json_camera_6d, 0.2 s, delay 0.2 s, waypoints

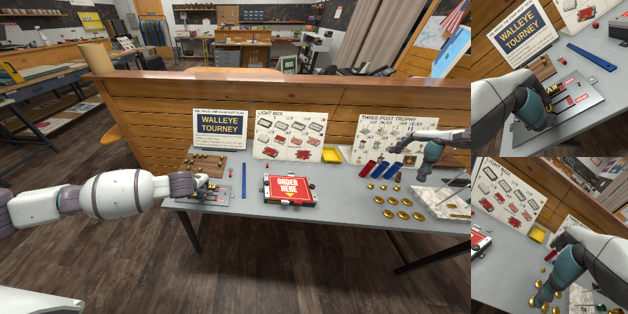R 625 19 571, 0 74 67, 12 -66 74, 119, tips 21 -14 152, 30 130 154, 6 130 155. L -154 185 771, 0 74 67, -10 66 -74, 15, tips 21 -34 153, 23 -83 155, 9 -54 85. Base. Head 7 42. Camera 688, 0 -74 -67
{"right": {"position": [0.625, 0.019, 0.571], "rotation": [-0.992, -0.082, 0.092, 0.123, -0.664, 0.737], "gripper": 0.119, "thumb": [0.021, -0.014, 0.152], "index": [0.030, 0.130, 0.154], "middle": [0.006, 0.130, 0.155]}, "left": {"position": [-0.154, 0.185, 0.771], "rotation": [0.995, 0.063, -0.072, -0.096, 0.665, -0.741], "gripper": 0.015, "thumb": [0.021, -0.034, 0.153], "index": [0.023, -0.083, 0.155], "middle": [0.009, -0.054, 0.085]}, "base": [0.000, 0.000, 0.000], "head": [0.123, 0.733]}

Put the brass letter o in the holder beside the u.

{"right": {"position": [0.624, 0.019, 0.571], "rotation": [-0.992, -0.082, 0.092, 0.123, -0.664, 0.737], "gripper": 0.119, "thumb": [0.021, -0.014, 0.152], "index": [0.030, 0.130, 0.154], "middle": [0.006, 0.130, 0.155]}, "left": {"position": [-0.154, 0.177, 0.765], "rotation": [0.997, 0.050, -0.063, -0.080, 0.664, -0.743], "gripper": 0.015, "thumb": [0.021, -0.033, 0.153], "index": [0.022, -0.083, 0.155], "middle": [0.009, -0.054, 0.090]}, "base": [0.000, 0.000, 0.000], "head": [0.122, 0.733]}
